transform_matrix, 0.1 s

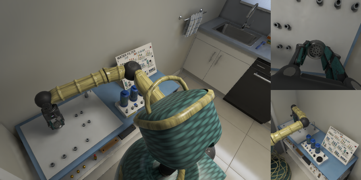R 600 324 113, 0 0 -100, -13 99 0, 48. Camera -1 203 986, 56 -39 -73, -46 -88 11
matrix: -0.992 -0.129 0.002 0.600 -0.129 0.992 0.004 0.324 -0.002 0.004 -1.000 0.113; gripper: 0.048

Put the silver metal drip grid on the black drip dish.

matrix: -0.995 -0.103 -0.002 0.602 -0.103 0.995 -0.004 0.273 0.002 -0.004 -1.000 0.131; gripper: 0.035
